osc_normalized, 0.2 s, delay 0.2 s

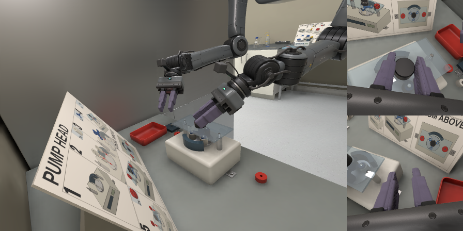R 619 -154 968, 69 43 -57, 53 -85 0, 26. L 617 4 964, 65 -50 -57, -61 -79 0, 33. Base. Camera 963 338 1199, -55 -73 -41, -76 64 -12

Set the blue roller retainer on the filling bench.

[-0.001, 0.165, 0.026, 0.000, -0.001, 0.042, 0.45, -0.012, 0.184, 0.055, -0.001, 0.001, 0.026, 0.49, 0.000, 0.000, 0.000]
